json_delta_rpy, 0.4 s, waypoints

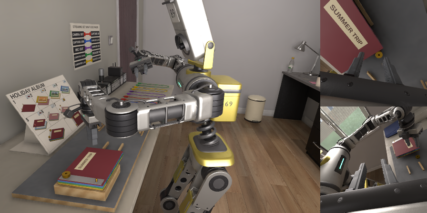R 280 -153 336, -2 97 -25, 93 -7 -36, 35. L 467 98 115, -1 0 -100, 51 -86 0, 44. Base. Camera 262 888 545, -7 -94 -34, -100 6 4

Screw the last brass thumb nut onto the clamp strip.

{"right": {"position": {"x": 0.0, "y": 0.1, "z": -0.5}}, "left": {"position": {"x": -7.0, "y": -29.7, "z": -22.7}, "rotation": {"roll": 0.1, "pitch": -0.1, "yaw": 20.6}}, "base": {"forward": -0.2, "left": 0.0, "turn_left": 0.0}}
